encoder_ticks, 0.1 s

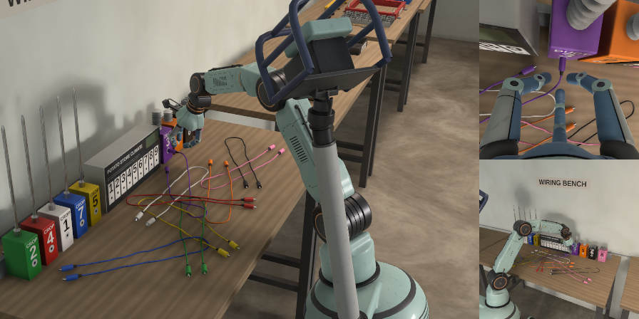R joints 29 19 80 15 45 78, 581 -274 86, 41 -12 -91, -38 -92 -5, 27, tips 0 -23 146, 18 12 146, -16 11 145. Torso joints 80. Base. Camera -301 1491 1005, 32 -84 -45, -93 -37 3
2375,2269,2960,2222,2560,2931,27,0,-23,146,18,12,146,-16,11,145,80,0,0,2048

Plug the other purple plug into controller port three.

2311,2239,2995,2068,2534,3268,29,0,-23,146,20,12,147,-20,11,146,80,0,0,2048
